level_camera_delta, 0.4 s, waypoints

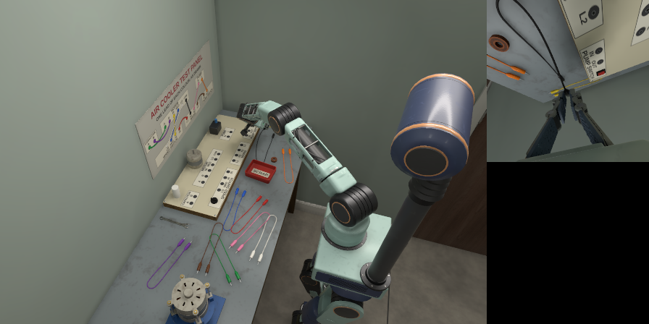R 88 1126 1341, 35 75 56, -85 0 52, 11. Base. Camera 1245, -1 72 69, 100 2 0

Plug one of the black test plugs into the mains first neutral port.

R479468450478544519490 B500500500
